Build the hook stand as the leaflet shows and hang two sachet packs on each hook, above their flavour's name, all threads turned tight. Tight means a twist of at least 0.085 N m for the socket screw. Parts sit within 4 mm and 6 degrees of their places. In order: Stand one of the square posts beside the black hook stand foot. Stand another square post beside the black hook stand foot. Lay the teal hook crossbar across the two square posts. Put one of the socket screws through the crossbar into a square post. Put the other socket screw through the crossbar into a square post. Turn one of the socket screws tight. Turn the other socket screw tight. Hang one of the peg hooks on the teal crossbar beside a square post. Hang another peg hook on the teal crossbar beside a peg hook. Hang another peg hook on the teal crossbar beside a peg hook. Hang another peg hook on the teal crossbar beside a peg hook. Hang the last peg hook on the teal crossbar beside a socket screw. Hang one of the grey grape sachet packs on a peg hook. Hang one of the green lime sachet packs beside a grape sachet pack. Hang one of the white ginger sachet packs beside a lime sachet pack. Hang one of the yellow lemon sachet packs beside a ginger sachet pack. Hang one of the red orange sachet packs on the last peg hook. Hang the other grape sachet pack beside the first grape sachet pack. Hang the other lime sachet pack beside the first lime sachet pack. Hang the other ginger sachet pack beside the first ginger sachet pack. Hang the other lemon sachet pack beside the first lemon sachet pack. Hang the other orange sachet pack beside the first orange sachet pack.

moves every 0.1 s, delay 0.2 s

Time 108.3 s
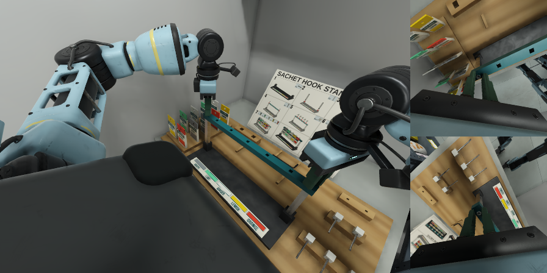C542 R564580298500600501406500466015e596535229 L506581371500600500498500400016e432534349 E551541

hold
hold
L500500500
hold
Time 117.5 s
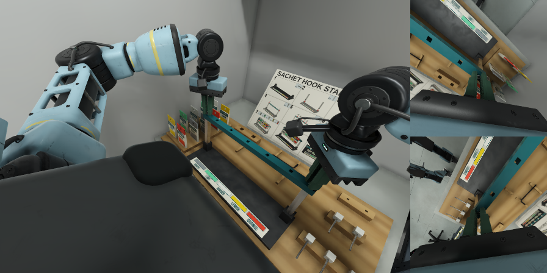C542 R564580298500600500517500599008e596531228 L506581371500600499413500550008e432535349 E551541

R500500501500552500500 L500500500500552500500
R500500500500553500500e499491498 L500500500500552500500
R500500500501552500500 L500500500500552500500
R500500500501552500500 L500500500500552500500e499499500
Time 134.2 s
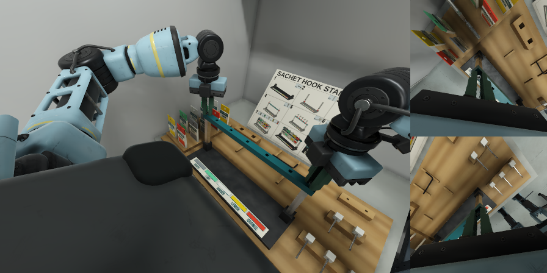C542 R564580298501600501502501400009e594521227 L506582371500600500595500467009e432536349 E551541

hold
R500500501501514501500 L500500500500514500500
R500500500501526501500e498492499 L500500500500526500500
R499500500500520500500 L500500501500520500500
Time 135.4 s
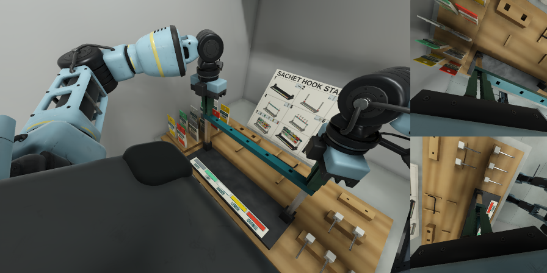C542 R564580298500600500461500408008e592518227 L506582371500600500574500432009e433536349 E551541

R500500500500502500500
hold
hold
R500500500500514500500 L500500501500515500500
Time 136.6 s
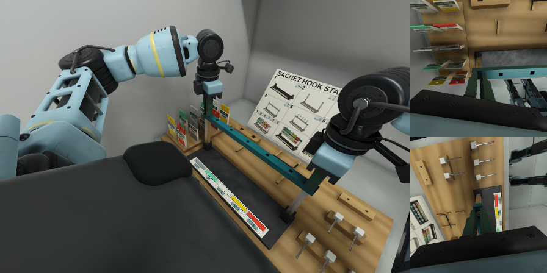C542 R563580298500600500427500432008e591515227 L506582371500600500538500408009e433537349 E551541

hold
R499501500500497500500 L500500500500497500500e501495500
R499500500500478500500 L500500500500479500500
R500500500500458500500 L500500500500459500500
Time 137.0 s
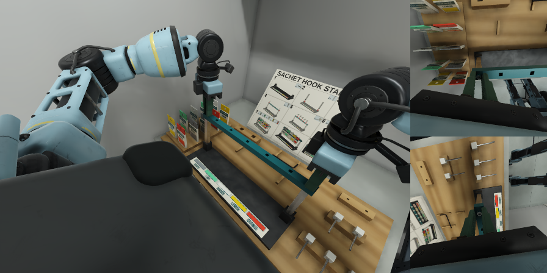C542 R564580298500600500427501432014e591515227 L506582371500600500539500408015e433537349 E551541

R500501500500449500500 L500501500499449500500
R500500500500448500500 L500500500500447500500
R500500500500448500500 L500500500500448500500e500498500
R500500501500448500500 L500500500500448500500
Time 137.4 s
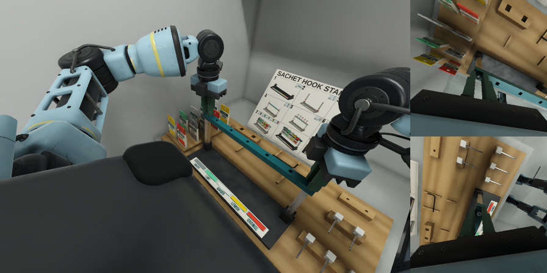C542 R564580298500600501479501402014e593518227 L506582371500600500584500446015e433536349 E551541

R500501500500448500500 L500500500500448500500
R500501500500448500500 L500500500500448500500
R500500500500448499500 L500500500500447500500e500497500
R500500500500448499500 L500500500500448500500
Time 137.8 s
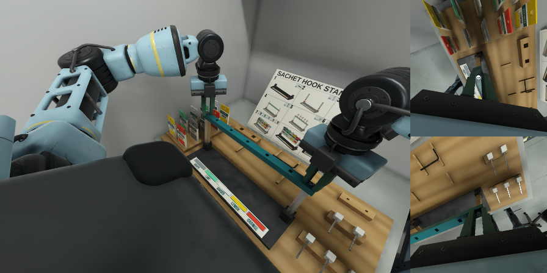C542 R564580298500600501554501416014e594523227 L506582371500600500598500521015e433536349 E551541

R499501500500447500500 L500500500500448500500
R500501500500447500500 L500500500500447500500
R500500500500448500500 L500500500500448500500e500498500
R500500500499448500500 L500500500500448500500
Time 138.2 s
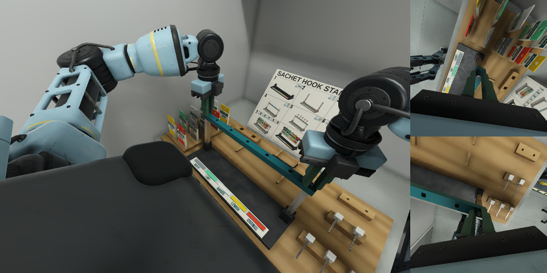C542 R563580298500600501598500478015e595526227 L506582371500600500554500584015e433536349 E551541

R501501500499448500500 L500500500500448500500
R500500500500448500500 L500500500500448500500
R500500500500448500500 L500500500500448500500e500497500
R500501500500448500500 L500500500500448500500
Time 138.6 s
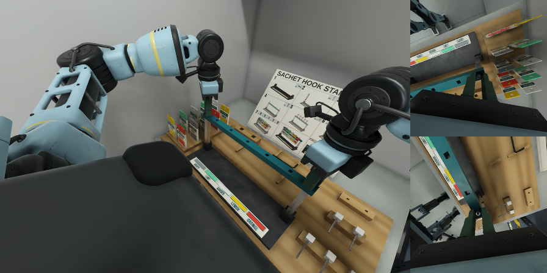C542 R564580298500600500585500553014e596529228 L506582371499600500479500598015e433535349 E551541

R500501500500447500500e501502499 L500500500500447499500
R500500500500447500500 L500500500500448499500
R500500500500448500500 L500500500500448500500
R500501500500448500500 L500500500500447500500e500497500
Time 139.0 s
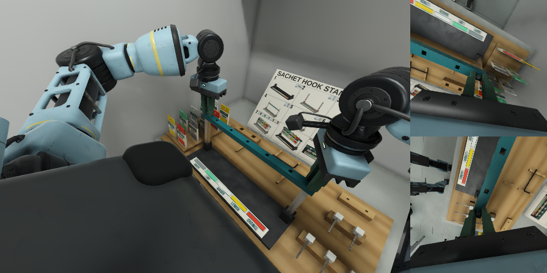C542 R564580298500600501522499598014e596531228 L506582371500600500416500554015e432535349 E551541

R500501500500448499500 L500500500500447500500
R500501500500448499500 L500500500500448500500
R500501500499447500500 L500501500500448500500
R501501500499447500500 L501500501500448499500e500498500
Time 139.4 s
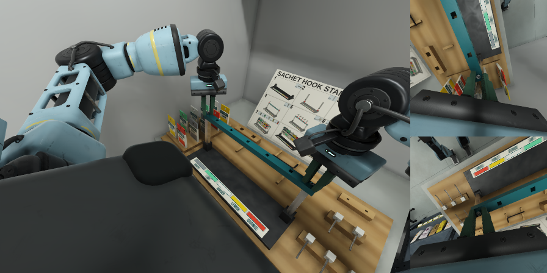C542 R564580298500600501447499585014e596533228 L506582371500600500402500479015e432534349 E551541

R500500500500448500500 L500500500500448499500
R500501500500448500500 L500500500500448500500
R500500500500447499500 L500500500500447500500
R500500500500451499500 L500500500500451500500e499497500
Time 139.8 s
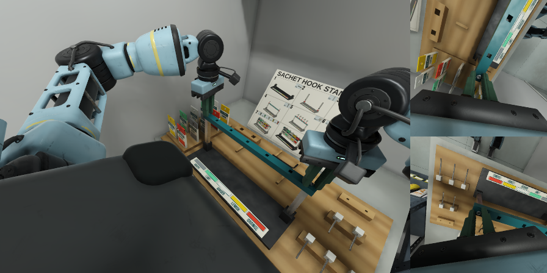C542 R564580298500600501403500523014e596535229 L506582371500600500445500416015e432534349 E551541

R500501500500469500500 L500500500500469500500
hold
hold
R500501500499500500485 L500500500500500500485
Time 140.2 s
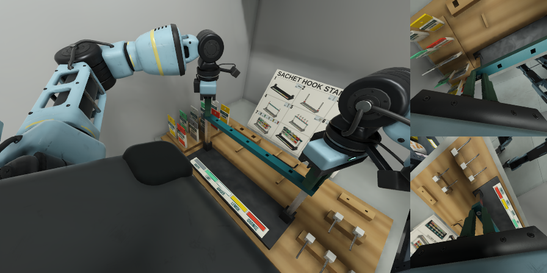C542 R564580298500600501406501466014e597536229 L506582371500600500499500400015e433534349 E551541

hold
hold
hold
hold
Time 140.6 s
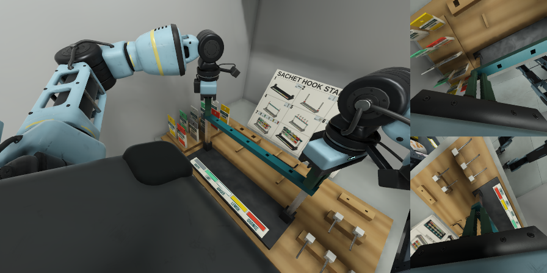C542 R564580298500600501406500466008e596536229 L506582371500600500499500400009e433534349 E551541

hold
R501501500500523500500 L500500500500522500500
R501501500500545500500 L500500500500545500500
R500500500501554500500 L500500500500553500500
R500500500501554499500 L501500500500554500500e501499501
R500500500500554500500e499494500 L501500500500554500500
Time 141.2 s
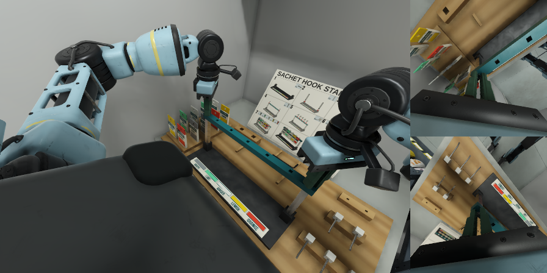C542 R564580298500600500400500497008e596536229 L506582371500600500467500405009e433534349 E551541

R500501500500554500500 L500500500500553500500
R501501501500554500500 L500500500500554500500
R500501500500554500500 L500500500500554501500
R500501500500554500500 L500500500500554501500
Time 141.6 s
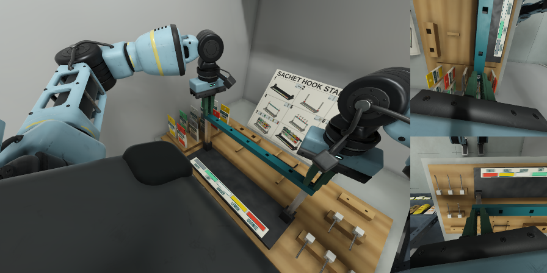C542 R564580298500600501429500570009e596534229 L506582371500600500410500457009e432534349 E551541

R500501500501553500500 L500500500500554500500e499499500
R500501500501554500500 L500500500500554500500
R500500500500553500500 L500500500500553500500
R501500501500546500500 L500500501500546500500
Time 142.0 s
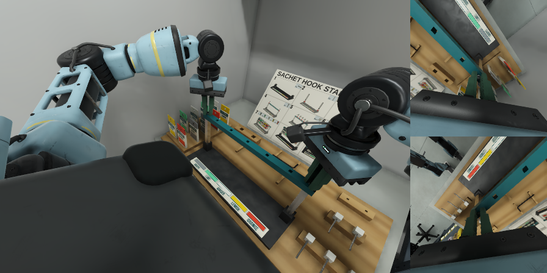C542 R564580298500600501500499600009e596532228 L506582371500600500406500535009e433535349 E551541

R501500501500540500500e499493499 L500500500500540500500
R500501500501537500500 L500500500500537500500
R500501500501537500500 L500500500500536500500e500497500
R500500500500537500500 L500500500500536500500
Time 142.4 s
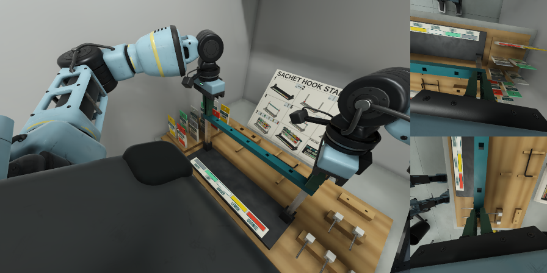C542 R564580298500600500564500577009e596530228 L506582371500600500451500587009e432536349 E551541

R501500501500537500500 L500500500500536500500
R500500501500536500500 L500501500500536501500
R500501500500536500500 L500500500500536500500
R500501500500536500500 L501500500500537500500
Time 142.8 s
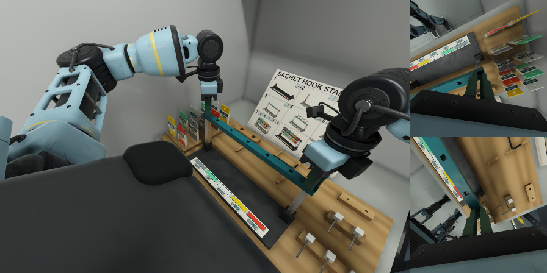C542 R564580298500600501595500532009e596528228 L506582371500600500502500600009e432536349 E551541

R501500500500536500500 L500500500500536500500
R501500500500536500500 L500500500501536500500e499497500
R501500500500536500500 L500500500500537500500
R500500500500537499500 L500500499500537500500
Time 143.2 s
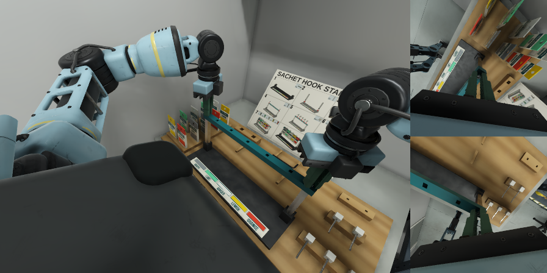C542 R564581298500600501598500479009e595527228 L506582371500600499553501585009e433536349 E551541

R501500500500536499500 L500500500500536500500
R501500500500536500500e498492499 L500500500500536500500
R500500500500536500500 L500500500500536500500
R500500500500536500500 L500500500500536500500
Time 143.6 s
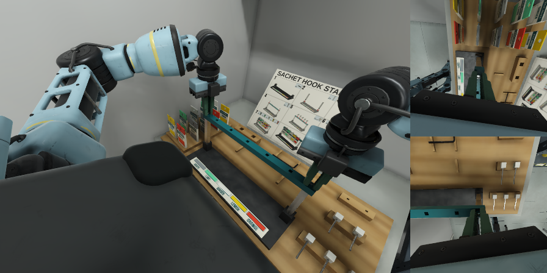C542 R563580298500600501573500432009e595525227 L506581371500600500590500544009e432536349 E551541

R500500500500536500500 L500500500500536500500
R500500500500537500500 L500500500500536500500e500498500
R499500500500534500500 L500500500501534500500
R499500500501521500500 L500500500501522500500
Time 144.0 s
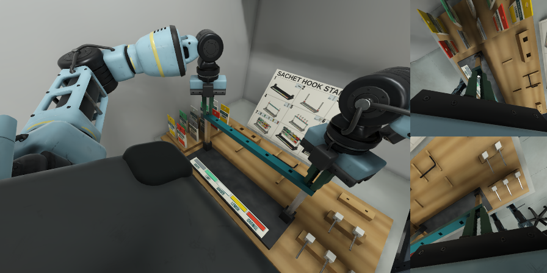C542 R564580298500600501528501404009e594522227 L506581371500600499600500492009e432536349 E551541

R499500500501508500500
R500500501
hold
R500500501500502500500 L500500500500502500500
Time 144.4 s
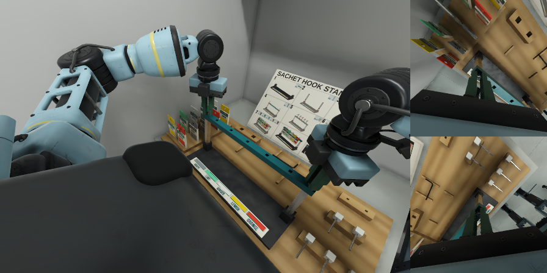C542 R564580298500600501495501400008e594520227 L506582371500600500592500461009e432536349 E551541

R500500500500514500500 L500500500500514500500
R499500500500525500500 L500500500500525500500
R500500500500520500500 L500500500500520500500
R500500501
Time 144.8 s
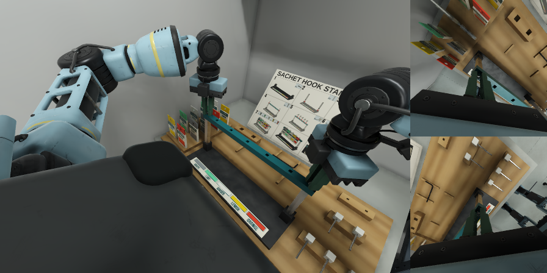C542 R564580298500600501487501401008e593520227 L506582371500600500588500453009e433536349 E551541

hold
hold
R500500500500500500514 L500500500500500500513
hold
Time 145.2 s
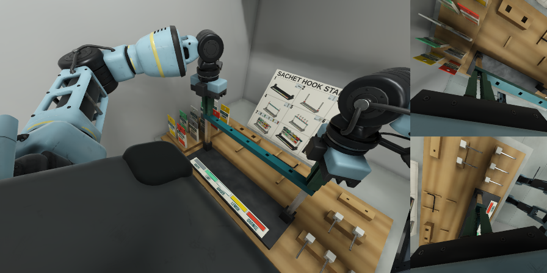C542 R564580298500600501470501405008e593519227 L506582371500600500579500439009e433537349 E551541

hold
hold
R500492500500500500510 L500492500500500500510
R500476500 L500476500
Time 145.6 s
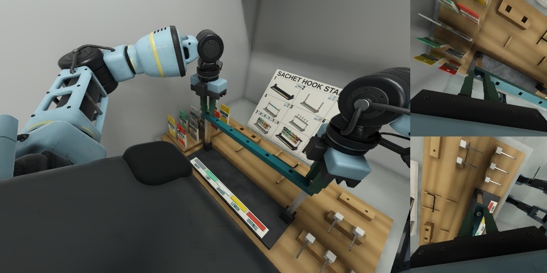C542 R564580298500600501469501405022e593519227 L506582371500600500579500438022e433537349 E551541

R500472500500487500500 L500472500500488500500e503489500
R500485500500466500500 L500485500499466500500e502491500
R500498500500451500500 L500498500499451500500
R500501501500446500500 L500501500500446500500
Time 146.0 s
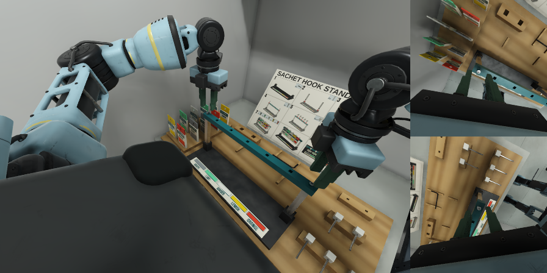C542 R564573298500600501477501403032e592516226 L506574371500600500583500444032e433534349 E551541

R500500501500446500500 L500500500500446500500
R500500500500446500500 L500500500500446500500
R500501499500446500500 L500500500500446500500e499497500
R500500500500446500500 L500500500500445500500
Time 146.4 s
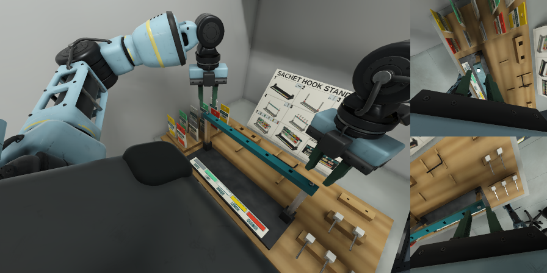C542 R563571298500600501551501414032e593520227 L506573370500600500598500517032e433533349 E551541

R500500500500446499500 L500500500500445500500
R499501500500446499500 L500501500500446500500
R499500500499445500500 L500500500500446500500e499497500
R500500500499445500500 L500500500500446500500
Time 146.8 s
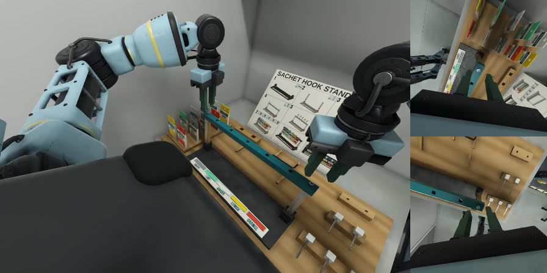C542 R564572298500600501597500477032e594524227 L506573371500600500555500584032e433533349 E551541

R500500500500446500500 L501499500500445499500
R500501500500446500500 L500501500499445500500
R500500500500446500500 L500500500500446500500e499498500
R500500500500445500500 L500500500500446500500
